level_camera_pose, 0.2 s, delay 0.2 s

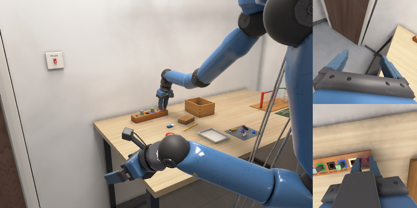R 29 474 1396, -15 97 21, 83 0 56, 27. L -112 387 582, -66 54 53, 56 -12 82, 94. Base. Camera 530, -1 31 95, 100 2 0
R507619599485597521583500556027 L472597395434554553556488582094 B500500500

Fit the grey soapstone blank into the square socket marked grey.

R506611598485597521583500556027
